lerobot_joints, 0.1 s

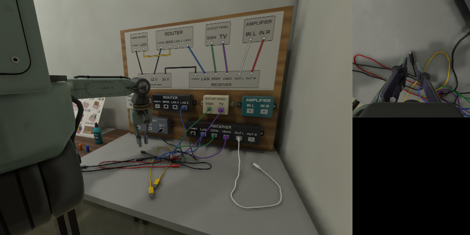R joints -69 101 89 101 -96 -88 -81, 726 172 850, 6 6 -100, 75 -66 0, 20. Torso joints 609. Base. Camera 154 -213 1130, 90 35 -25, 35 -94 -2
{"j1.pos": -68.7, "j2.pos": 100.9, "j3.pos": 89.2, "j4.pos": 100.6, "j5.pos": -95.9, "j6.pos": -87.7, "j7.pos": -80.8, "grip.pos": 16, "t1.pos": 608.9, "forward.pos": 0.0, "left.pos": 0.0, "turn_left.pos": 0.0}

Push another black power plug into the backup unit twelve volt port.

{"j1.pos": -68.0, "j2.pos": 101.2, "j3.pos": 89.6, "j4.pos": 100.6, "j5.pos": -95.8, "j6.pos": -88.2, "j7.pos": -84.8, "grip.pos": 16, "t1.pos": 608.9, "forward.pos": 0.1, "left.pos": 0.0, "turn_left.pos": 0.0}
